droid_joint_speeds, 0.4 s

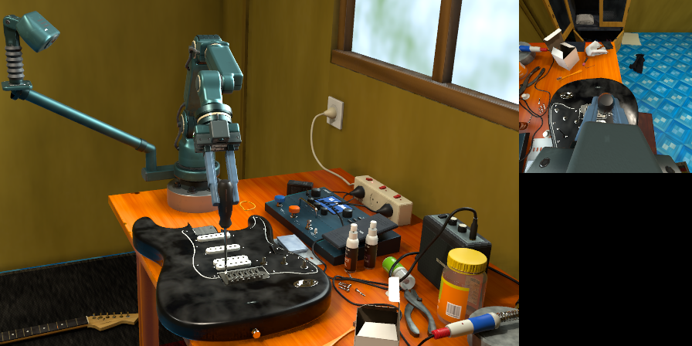R joints 6 24 83 -3 31 5, 456 -98 918, 67 -10 -74, -16 -99 -1, 23. Camera 1474 -485 1359, -86 38 -34, 40 92 3

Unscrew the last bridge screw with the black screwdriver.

[0.43, 0.34, -0.78, 1.00, 0.82, -1.67, 1.00]
